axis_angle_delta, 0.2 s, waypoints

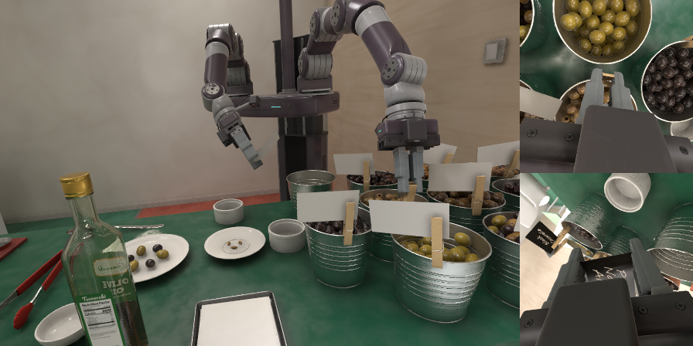R 517 247 204, 17 71 -69, -73 -38 -57, 55. L 494 599 179, 35 19 -92, 52 -85 3, 12. Camera 1052 690 376, -75 -60 -29, -61 79 -7

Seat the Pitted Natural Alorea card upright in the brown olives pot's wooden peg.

right position: 0.0 0.1 0.0; rotation: 0.62 -0.69 0.36 0.2; gripper: 5.4
left position: -0.1 0.0 -0.5; rotation: 0.70 -0.71 -0.09 0.3; gripper: 2.6
